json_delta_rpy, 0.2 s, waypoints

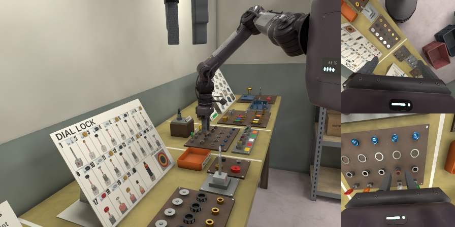R 178 -638 53, 0 0 -100, 69 72 0, 36. L 512 -5 476, 0 0 -100, 0 100 0, 110. Base. Camera 674 413 471, -28 -92 -27, -95 31 -6

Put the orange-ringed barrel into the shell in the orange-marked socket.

{"right": {"position": {"x": 0.0, "y": 0.0, "z": -10.0}, "rotation": {"roll": 0.1, "pitch": -0.3, "yaw": 0.7}}, "left": {"position": {"x": -0.1, "y": -0.2, "z": 0.0}}, "base": {"forward": 0.1, "left": 0.1, "turn_left": 0.0}}
